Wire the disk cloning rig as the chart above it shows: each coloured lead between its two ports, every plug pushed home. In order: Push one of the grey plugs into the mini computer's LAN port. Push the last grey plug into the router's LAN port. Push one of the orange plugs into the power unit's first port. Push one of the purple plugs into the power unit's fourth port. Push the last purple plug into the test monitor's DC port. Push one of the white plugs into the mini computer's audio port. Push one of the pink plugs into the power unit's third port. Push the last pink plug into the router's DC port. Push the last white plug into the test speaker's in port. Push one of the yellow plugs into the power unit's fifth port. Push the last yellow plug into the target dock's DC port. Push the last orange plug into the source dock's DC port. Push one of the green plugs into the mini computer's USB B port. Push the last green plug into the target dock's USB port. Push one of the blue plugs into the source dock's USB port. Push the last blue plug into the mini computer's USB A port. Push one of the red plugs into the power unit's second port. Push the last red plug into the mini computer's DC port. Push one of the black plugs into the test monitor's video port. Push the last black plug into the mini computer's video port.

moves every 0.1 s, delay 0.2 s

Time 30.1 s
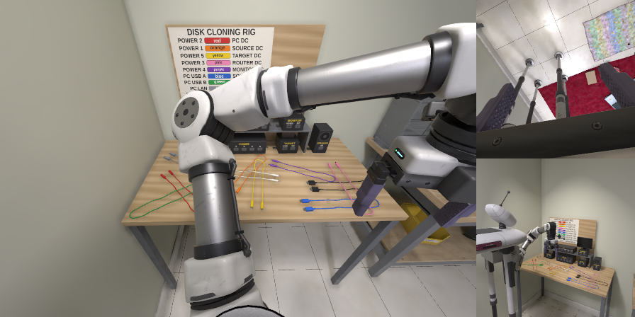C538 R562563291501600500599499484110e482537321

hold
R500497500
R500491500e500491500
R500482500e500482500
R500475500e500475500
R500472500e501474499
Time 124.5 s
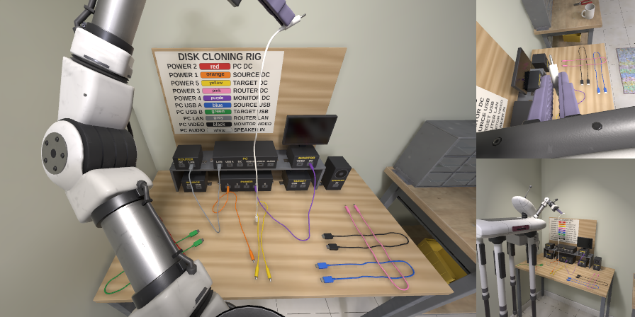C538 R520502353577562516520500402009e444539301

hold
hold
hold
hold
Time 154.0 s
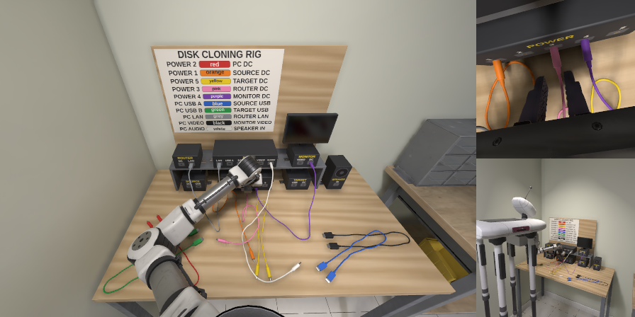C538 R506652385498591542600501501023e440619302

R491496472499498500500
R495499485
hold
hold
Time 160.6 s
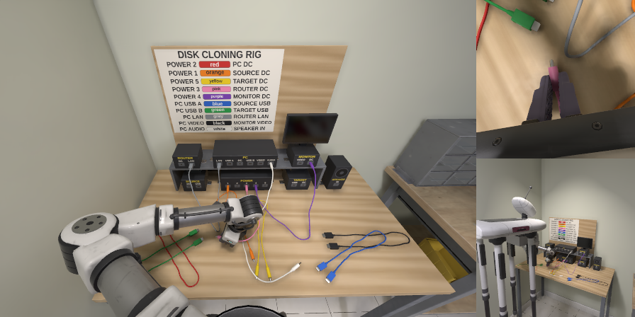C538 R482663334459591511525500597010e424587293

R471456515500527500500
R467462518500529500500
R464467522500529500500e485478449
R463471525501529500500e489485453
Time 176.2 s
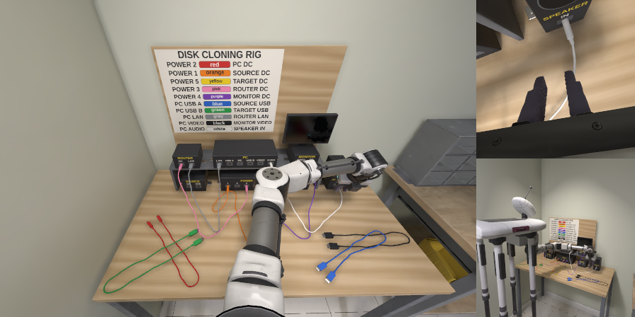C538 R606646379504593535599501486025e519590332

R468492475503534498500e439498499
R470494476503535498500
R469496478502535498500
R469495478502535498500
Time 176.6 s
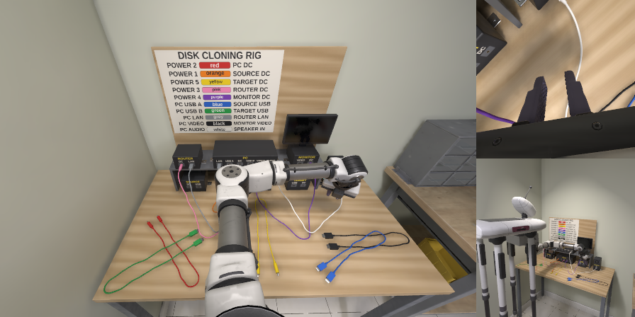C538 R592643368521592534584501445025e493589334

R469496478502535497500e449504485
R470497478502535497500
R469497480502535496500
R469498480501535496500
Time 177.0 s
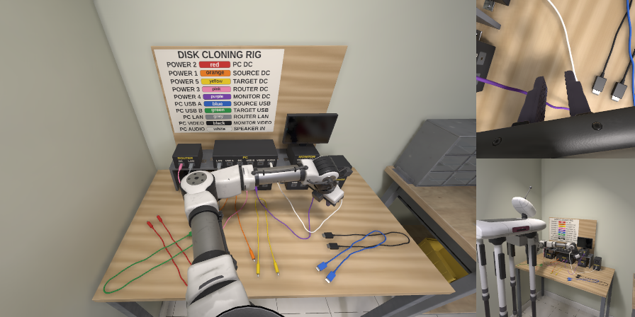C538 R580641359538590522549501413025e471591330

R469499480501535496500e466511480
R469499479500535497500
R469500479500535497500
R469501480499534497500
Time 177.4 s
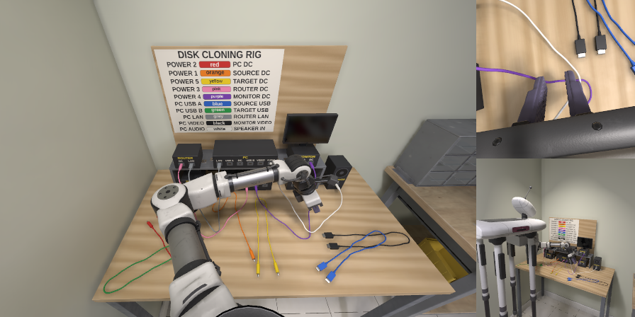C538 R568641351548588502502501400025e455596322

R469501480499534496500e487511488
R468502480499535497500e491509491
R468502480498535497500e494506494
R469503480498535498500e498505497
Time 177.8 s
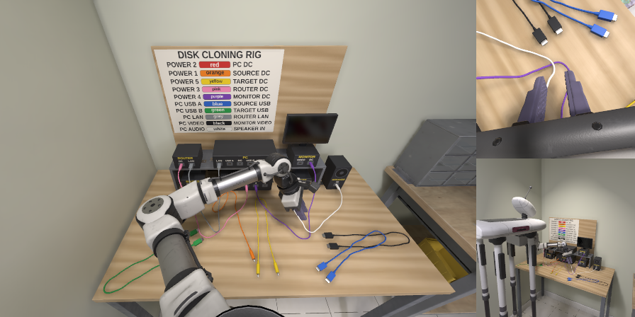C538 R555641342547585478456501410025e447601315

R469504480498535498500e500503499
R469505479497535499500e502502501
R468506479497535499500e502499502
R468507479497535499500e503498503
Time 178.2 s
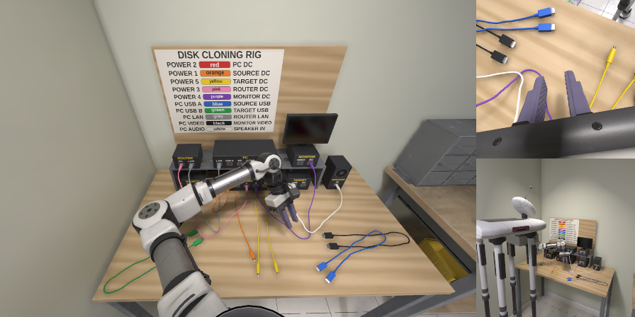C538 R542642334534583455420501441025e445603313

R468508479497535500500e501485505
R466510477497533500500e498473505
R463513476498531501500e493465502
R462518474498525501500e488469496
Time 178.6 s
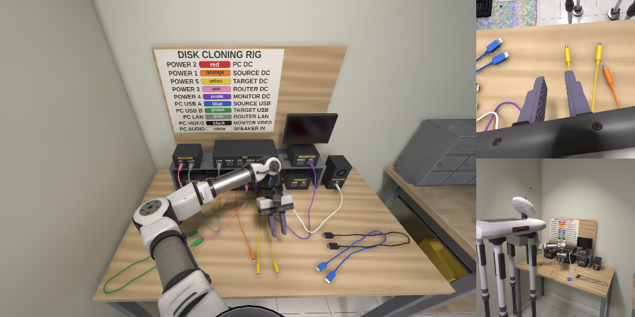C538 R531644326513580442402501479025e446601314

R463523474498519501500e485478491
R472525479499511500500e489485492
R483523486e493493494
R493515493e497499497
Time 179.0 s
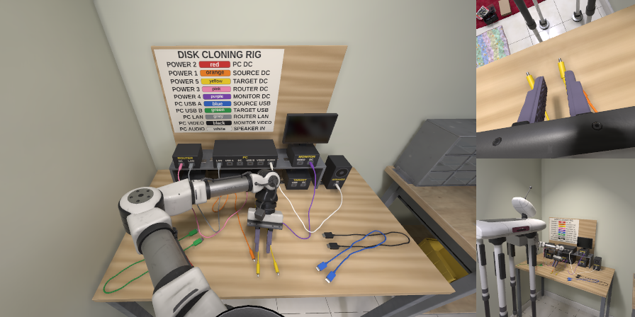C538 R516651316491578438401500514025e441590313

Re498501498
R500501500
hold
hold
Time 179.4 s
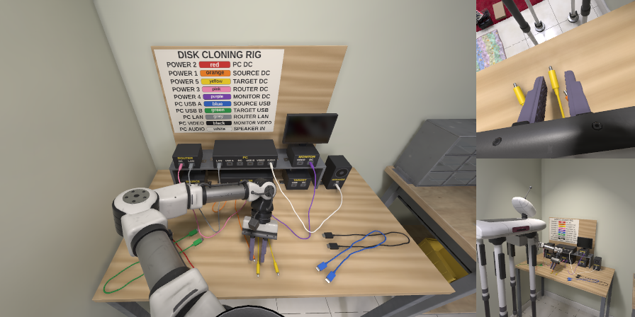C538 R512657312488578438402500519025e439588311

R502507497500497501500
R505515494499495501500
R505521494499494500500
R503522497500495500500
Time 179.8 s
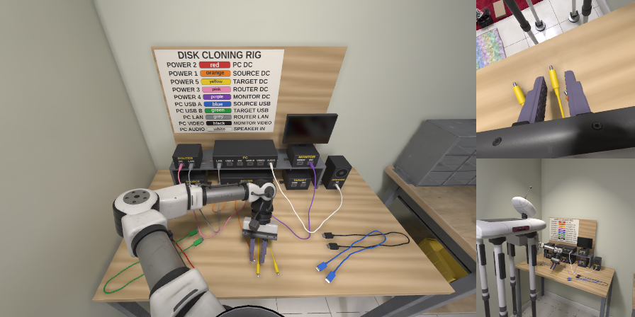C538 R512659312489578438401499516025e439589311

R500520499500497500500e499509498
R500516499e501506500
hold
R500503500
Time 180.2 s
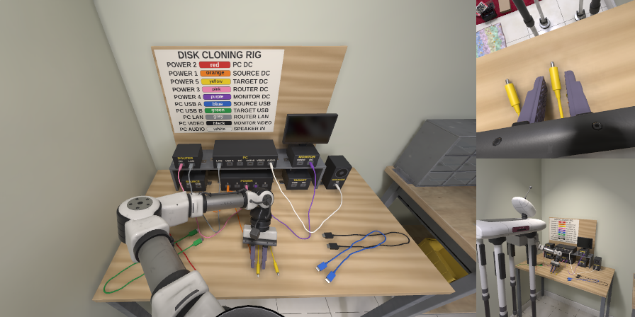C538 R513667310493577437401499511025e439594310

R500502500501500500475
hold
hold
hold
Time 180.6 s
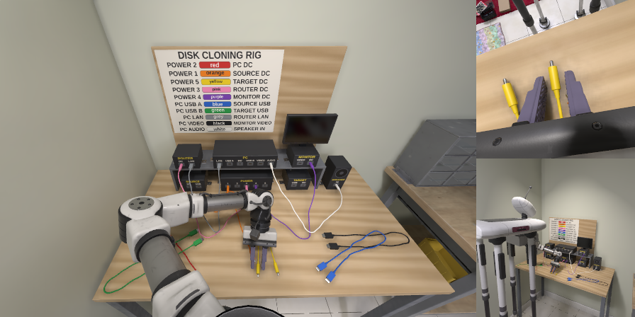C538 R513668311493577437401499511025e439595310

R502502500500500499500
hold
hold
hold
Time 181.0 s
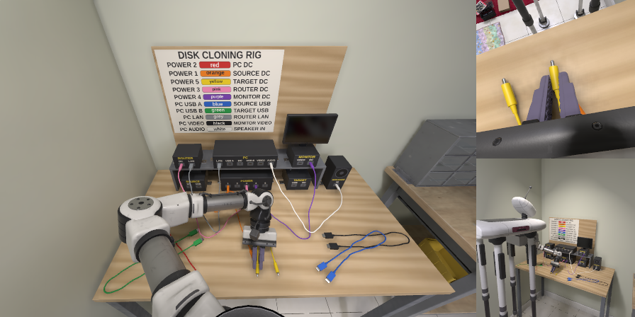C538 R513668311493578437401499511010e439595310

R501493500
R501483500500499499500
R501471503500495500500
R502465506500489500500e490482493
R504465511500480500500e486483488
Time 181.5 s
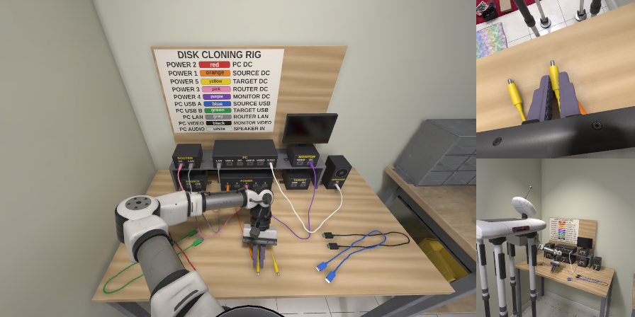C538 R513664311494578437400500510010e439593310

R505468515499471500500e482487482
R505474518499465500500e479491477
R505480519499463500500e478494474
R506485520500463499500e479496473
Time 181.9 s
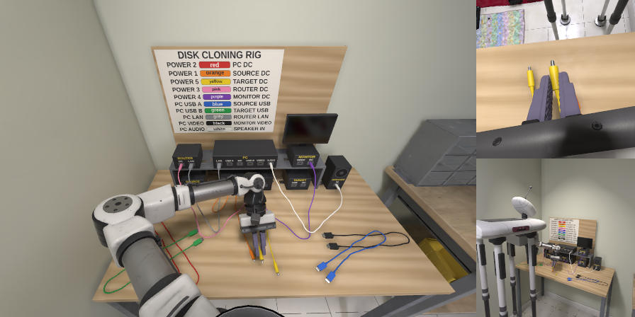C538 R515651315513578439402499479010e433588305

R507487521500463499500e480494473
R507489522500462500500
R507490522499462500500
R507492523500462500500e486492476
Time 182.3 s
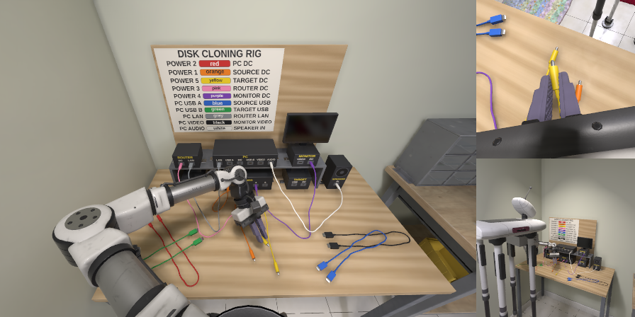C538 R517644322539578451421500438010e425584295

R507494523500463500500e488489478
R507496523500463500500e491484481
R507498523500462499500e493481484
R507498524500462499500e497473489
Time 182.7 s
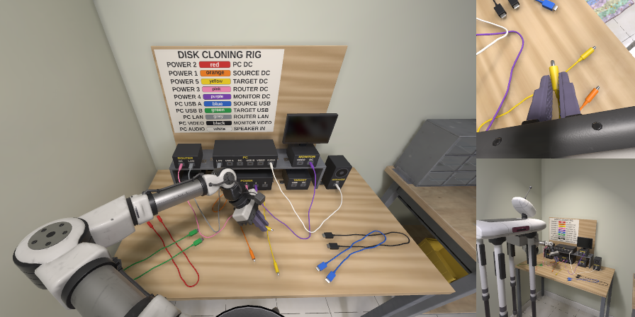C538 R520642332558578477463499407010e419581286

R506498524500463500500e503461498
R506502521499467501500e509457506
R506500519500470500500
R506501516500473500500e516464513
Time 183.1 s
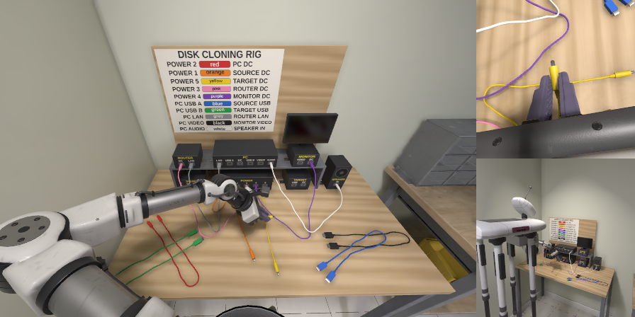C538 R523641342561578512520500402010e418571282

R505501514499474500500e508493511
R504502515499474500500e498527509
R504503518499472500500e496543512
R505503521500468500500e503547520
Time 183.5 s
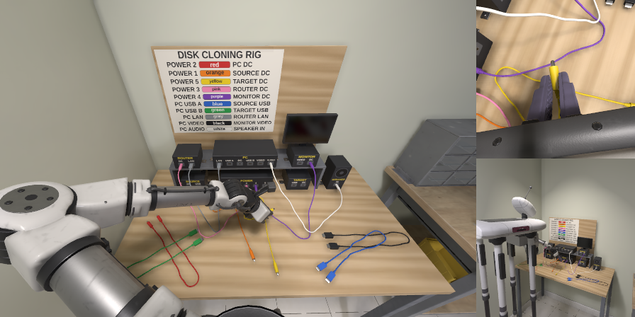C538 R525641349552579534555500416010e423558286

R506504524500464500500e513545530
R506505526500461500500e522540538
R505507527500462500500
R505510529500463500500
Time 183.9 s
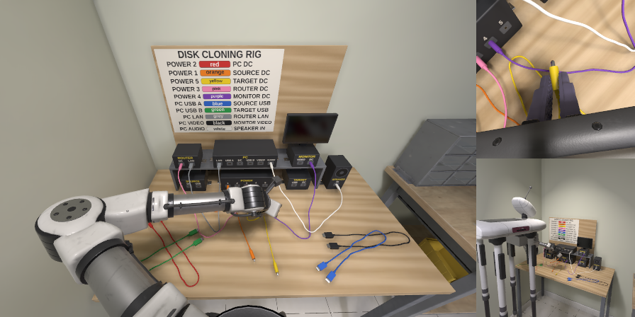C538 R528642357533578553586499448010e424575293

R504514532500468501500e539521540
R503518535499476501500e533516531
R501522537499486500500e525514520
R499527540500493500500e518514513
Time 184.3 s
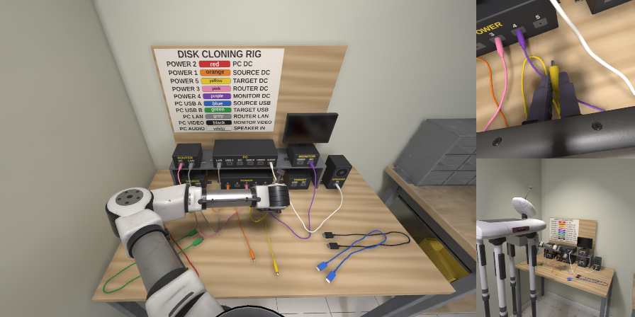C538 R530646367508578562599499489010e438587310

R499528540
R499523533
R499516521
R499507510
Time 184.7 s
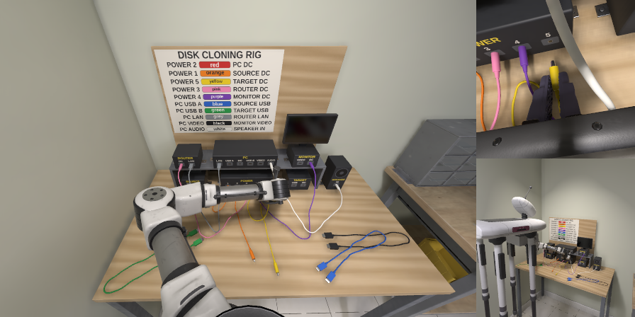C538 R530656383499578562600500502010e446593316

hold
hold
R501501504499500501500
R501501508
R501501510
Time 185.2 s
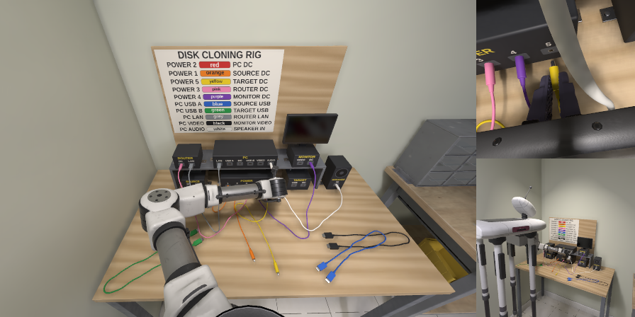C538 R530660389499578563600500502010e448595317

R501500509500500501500
R500500508e503496503
R500500507
R499500508
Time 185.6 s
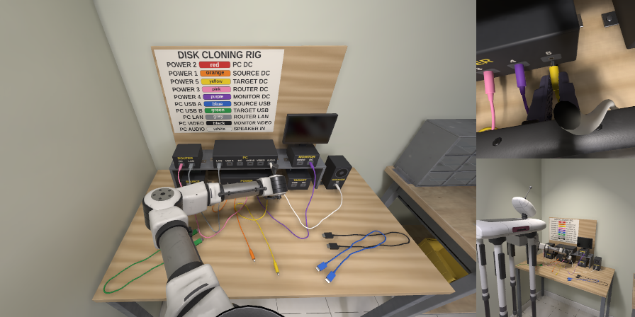C538 R530660391498579562600501502010e450595319

R500500510
R500500511
R500500512
hold
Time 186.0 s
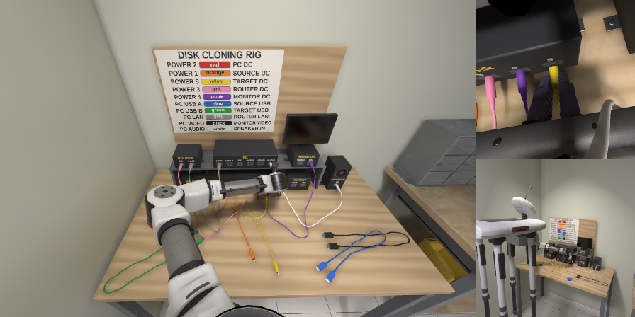C538 R530660394497579561600502502010e451594320

R500500508
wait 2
R500500503
R500500500502500499513
R500500499
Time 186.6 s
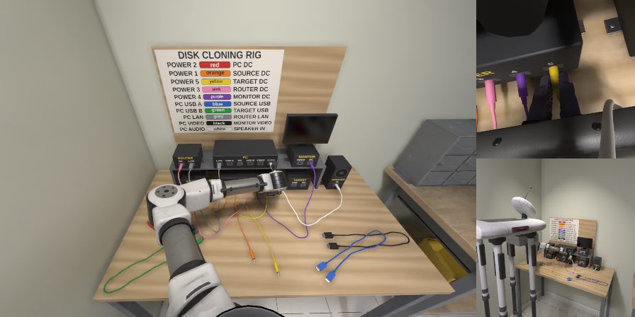C538 R530660395497580560600502502010e452594320

hold
hold
hold
R499500499
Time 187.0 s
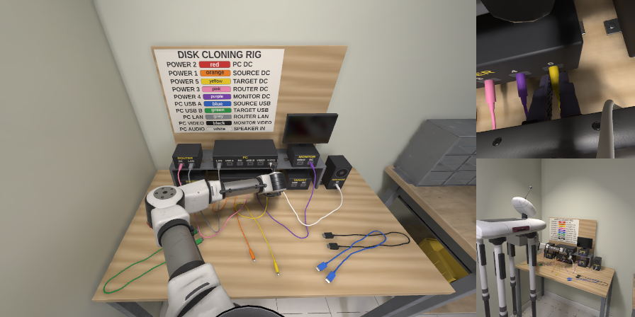C538 R530660395498579562600501502017e451595319

R499499498
R500493491e495493498
R501485481e493489497
R501475466500500501500e488485494
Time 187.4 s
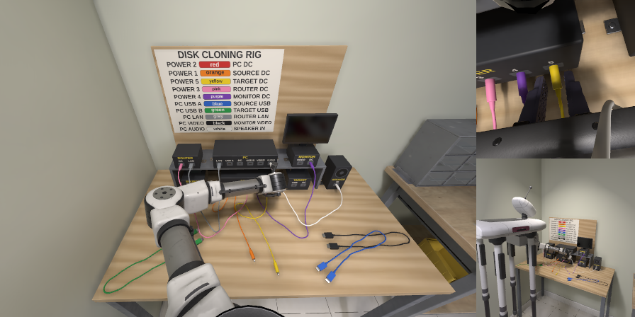C538 R529660394498579562600501502023e451595319

R501468456500501501500e484483491
R501467455500503500500e483483489
R500471460500506500500e481483487
R500478465500516500500e475482480
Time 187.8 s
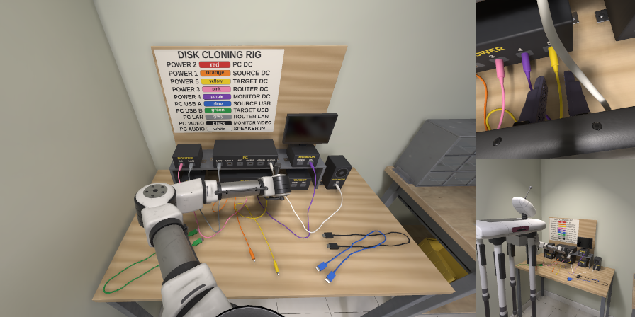C538 R530651382498578562600501502023e446590317

R500484468500527500500
R499490471500535500500
R499495473500538500500e465482460
R499498475500540500500e471474462
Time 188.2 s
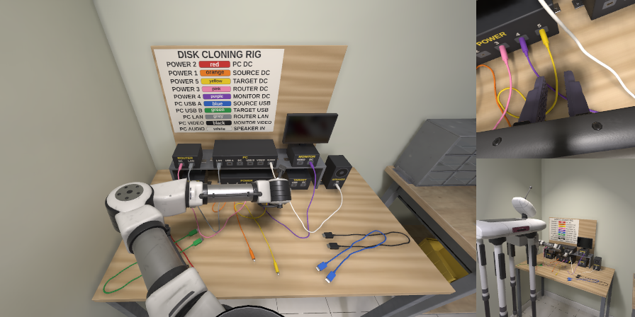C538 R530642368511578561598501481023e437583309

R500499475500540500500e478467467
R500499478500537499500e487465475
R499500481500534499500e496462484
R499500484501532499500e498471489
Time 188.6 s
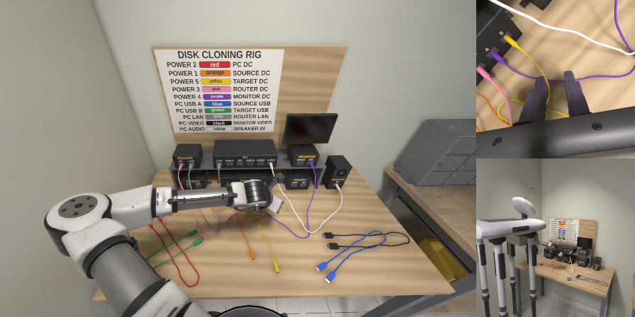C538 R530641357540579547575502434023e425574294

R499500484501531499500e494505491
R499501484500530499500e488543491
R499502481500534500500e490557495
R499503478500538500500e497547502
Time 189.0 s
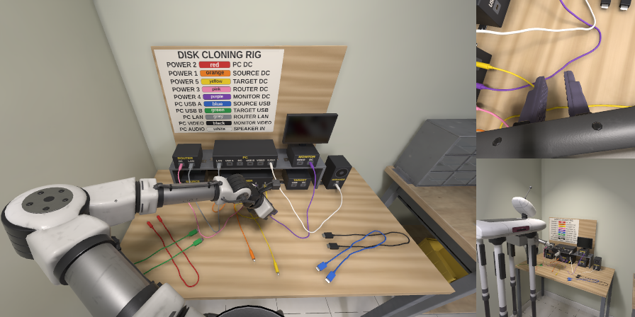C538 R529641350557579525539501408023e423565289

R499504476500540499500e506535510
R499506476500541500500e510525517
R499506477501541500500e514516522
R500508477501541500500e518513526
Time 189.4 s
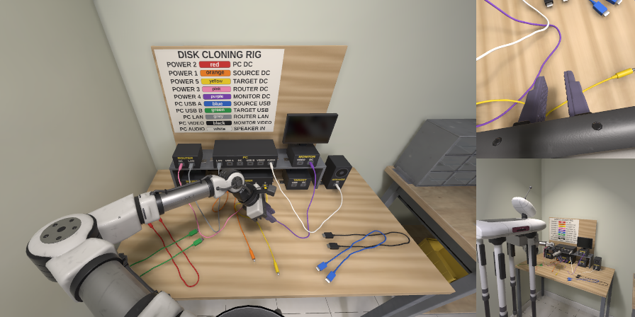C538 R529642341562578494490500401023e421584289

R500506478500540500500e521508528
R499508477500540501500e524505530
R499510476500540501500e526505530
R500512476500540500500e525501528
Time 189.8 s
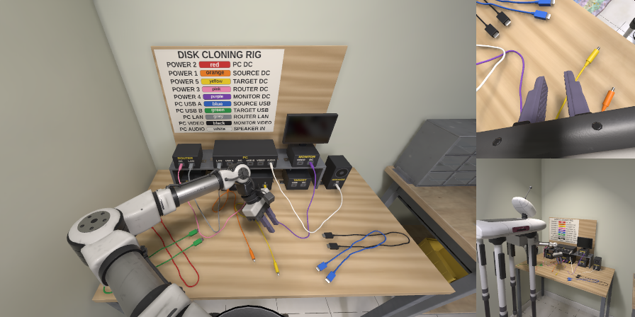C538 R528645332550578462438500421023e428590298

R500516474500536500500
R500520474500530500500
R500521477501520500500
R500522483501510500500
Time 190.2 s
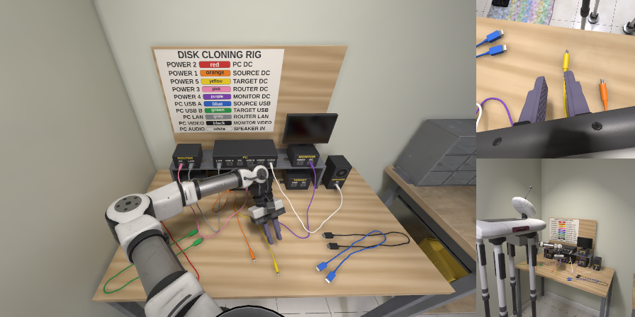C538 R528649322523578441407500464023e438591309

R500515491500503501500
hold
R500501500500500500500
R500500500
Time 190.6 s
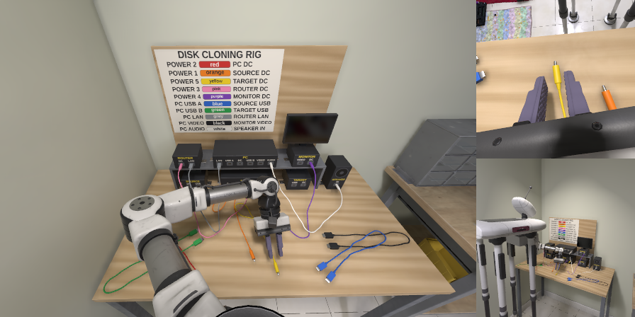C538 R528657315511578438402500483023e441596312

hold
R501502498e501498501
R503509493500501500500e503501502
R503516490500503500500
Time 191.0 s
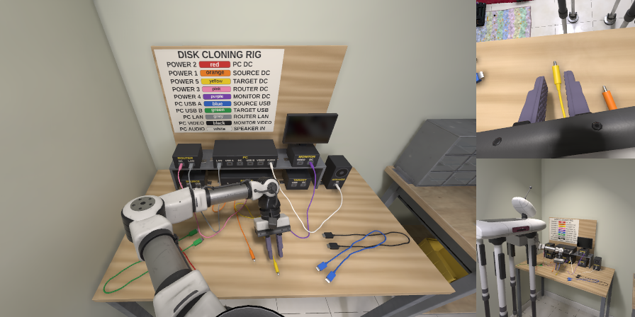C538 R528657315511578438401500483023e441596312

R503522492
R501522497500502500500
R501518499
R500512500
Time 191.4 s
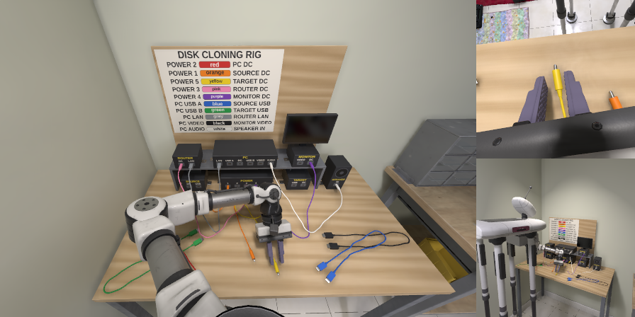C538 R529663312509578438401500486023e442598312

R500506500
hold
R500501500500500500477
hold
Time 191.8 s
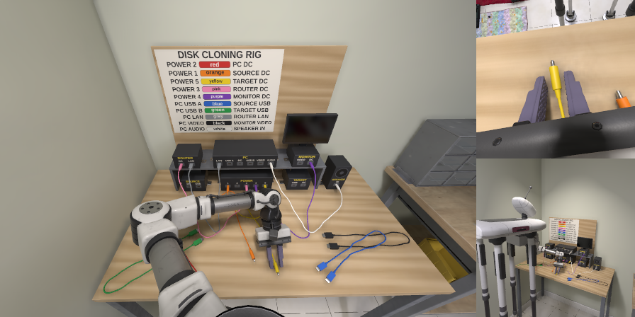C538 R529668311508578437401500486023e443601312

hold
hold
hold
hold
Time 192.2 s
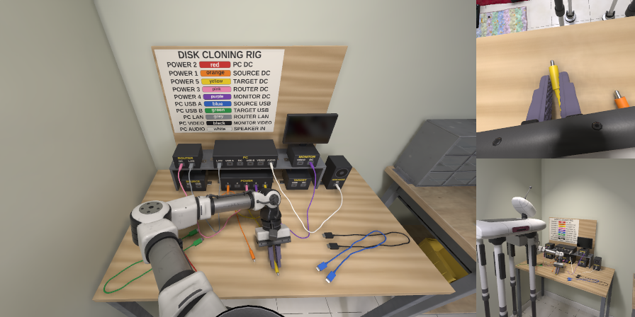C538 R529668311508577437401500486011e443601312

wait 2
R501492500e499493501
R502481501501499500500e497488501
R504467503501496500500e495483500
R507460505500490500500e492483497
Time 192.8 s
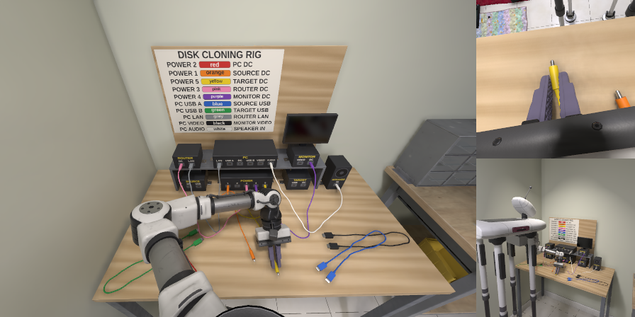C538 R529667311508577437401500486010e443601312

R512459509499481500500e490484494
R517463513499472500500e487488490
R520469515499467500500e484489487
R520475516499464499500e484490485
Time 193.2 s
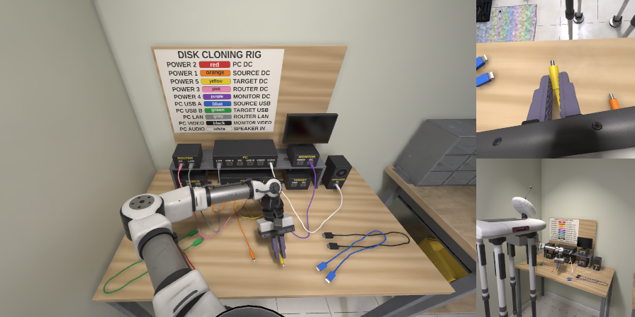C538 R531655313514578439403500477010e440594311

R521481517499463499500e483491484
R522484518500463499500e486490486
R523487518500463500500e490487490
R523489519500463500500e493482493
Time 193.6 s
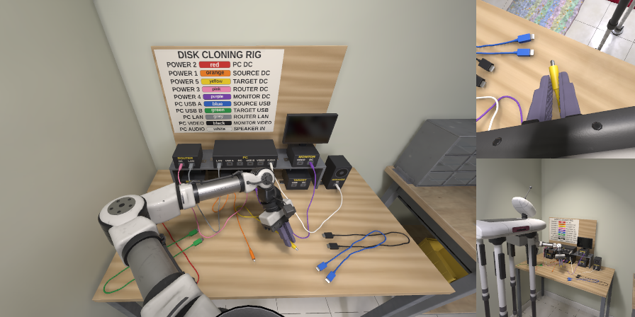C538 R540643320543578454427500431010e434589306

R524491519499462500500e496477497
R524492520500463500500e503468503
R523495519500464500500e510461508
R522496518500466500500e516459512
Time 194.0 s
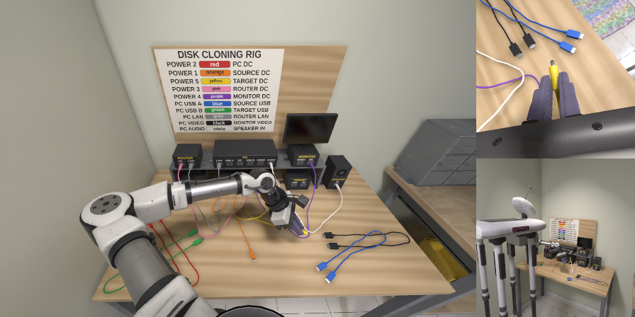C538 R550638327559578481471500404010e431582303

R521498517499468500500e517478515
R521498517500469500500e518512519
R522499519500467500500e521535524
R522499521500464500500
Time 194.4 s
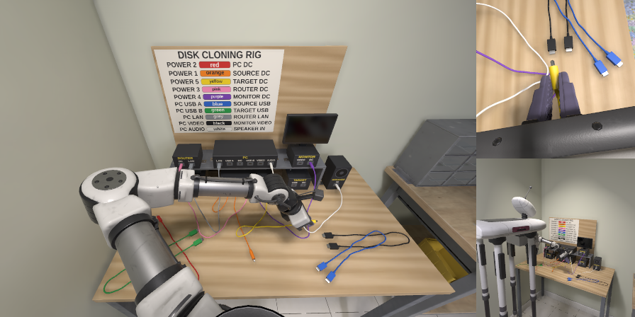C538 R557636334562578508513500401010e437569308

R523501523500462500500
R523502523500462500500
R523503524500462500500e559514534
R522505524499462501500e564509530
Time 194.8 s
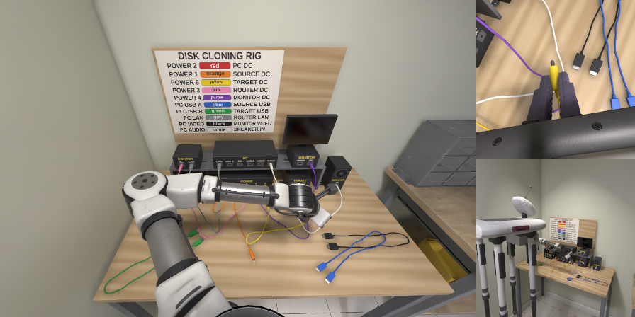C538 R567636343550578538561500421010e448582318

R521506526499462501500e567508526
R521508528500463501500e566507520
R518515531500467501500
R513518535500473501500
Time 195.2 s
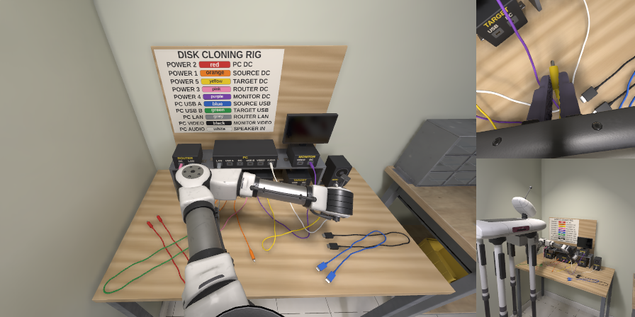C538 R577637353525578557592499461010e472585330

R505526540500481500500
R500531547500490500500e513514500
R494534550e503511499
R488533547e495511498
